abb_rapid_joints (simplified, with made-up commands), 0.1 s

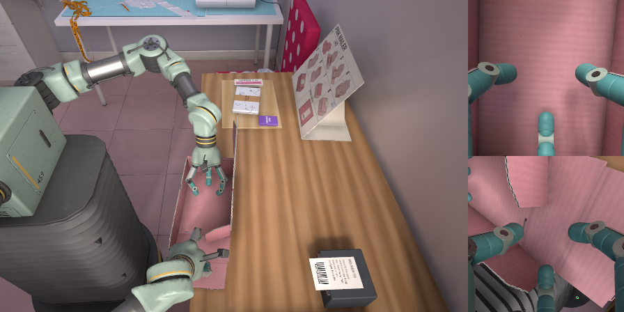R joints 98 59 -104 101 -76 65 -59, 504 -216 848, 10 60 -79, -29 -74 -60, 50, tips 0 -33 147, 29 17 147, -29 16 146. L joints 101 21 -111 87 -79 62 -115, 538 1 820, -2 -41 -91, -89 -41 20, 62, tips 0 40 146, 34 -20 146, -32 -18 145. Torso joints 224. Base. Camera 581 -545 1586, 5 66 -75, 100 -6 1
T_ROB_R: MoveAbsJ [98.3,59.0,-104.3,100.6,-76.1,64.6,-58.8], v10, fine, tool0;
T_ROB_R: g_MoveTo 49.9;
T_ROB_R: Set_thumb [0.0,-32.9,146.9];
T_ROB_R: Set_index [28.6,16.5,146.6];
T_ROB_R: Set_middle [-28.6,16.4,146.4];
T_ROB_L: MoveAbsJ [101.4,21.2,-111.4,86.5,-79.3,62.3,-115.4], v10, fine, tool0;
T_ROB_L: g_MoveTo 62.1;
T_ROB_L: Set_thumb [0.0,40.2,146.4];
T_ROB_L: Set_index [34.4,-20.0,146.3];
T_ROB_L: Set_middle [-32.3,-18.5,145.4];
Set_torso [224.1];
Set_base [0.0,0.0,0.0];

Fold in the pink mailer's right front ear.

T_ROB_R: MoveAbsJ [101.8,63.5,-105.1,110.1,-79.8,64.1,-55.9], v400, fine, tool0;
T_ROB_R: g_MoveTo 50.0;
T_ROB_R: Set_thumb [0.0,-33.7,147.0];
T_ROB_R: Set_index [28.0,16.7,146.7];
T_ROB_R: Set_middle [-28.7,16.3,146.4];
T_ROB_L: MoveAbsJ [100.2,21.6,-111.5,86.2,-79.1,61.8,-116.1], v80, fine, tool0;
T_ROB_L: g_MoveTo 86.8;
T_ROB_L: Set_thumb [0.0,40.3,146.3];
T_ROB_L: Set_index [34.5,-20.2,146.3];
T_ROB_L: Set_middle [-63.4,-39.4,145.5];
Set_torso [221.9];
